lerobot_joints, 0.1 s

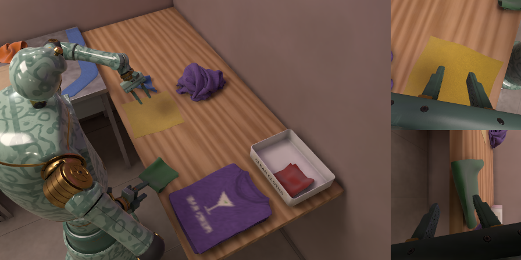R joints 42 40 -125 120 -28 -93 44, 266 -97 805, 81 41 -43, 37 21 90, 59. L joints 46 75 -57 115 105 -60 -38, 434 283 942, 27 -48 -83, -96 -14 -23, 40. Torso joints 357. Base. Camera 192 -804 1984, 27 58 -77, 89 -45 -3
{"right_j1.pos": 42.1, "right_j2.pos": 40.0, "right_j3.pos": -125.3, "right_j4.pos": 120.2, "right_j5.pos": -28.4, "right_j6.pos": -93.1, "right_j7.pos": 44.0, "right_grip.pos": 53, "left_j1.pos": 46.3, "left_j2.pos": 74.9, "left_j3.pos": -56.8, "left_j4.pos": 115.4, "left_j5.pos": 104.8, "left_j6.pos": -59.6, "left_j7.pos": -38.0, "left_grip.pos": 36, "t1.pos": 357.2, "forward.pos": 0.0, "left.pos": 0.0, "turn_left.pos": 0.0}

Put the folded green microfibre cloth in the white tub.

{"right_j1.pos": 43.3, "right_j2.pos": 38.6, "right_j3.pos": -123.6, "right_j4.pos": 119.6, "right_j5.pos": -26.2, "right_j6.pos": -91.7, "right_j7.pos": 42.6, "right_grip.pos": 53, "left_j1.pos": 46.3, "left_j2.pos": 74.9, "left_j3.pos": -56.8, "left_j4.pos": 115.4, "left_j5.pos": 104.8, "left_j6.pos": -59.6, "left_j7.pos": -38.0, "left_grip.pos": 36, "t1.pos": 357.2, "forward.pos": 0.0, "left.pos": 0.1, "turn_left.pos": 0.0}
